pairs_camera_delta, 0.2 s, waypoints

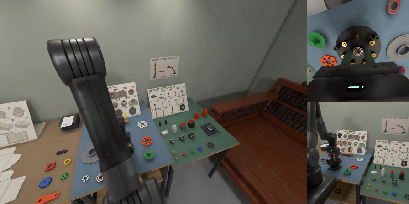R -188 283 725, -2 82 58, -99 8 -14, 38. Base. Camera 740, 0 -81 -58

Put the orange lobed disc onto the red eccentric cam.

position x=+0 y=-5 z=-4 | base forward=+0 left=+0 turn_left=+0.0
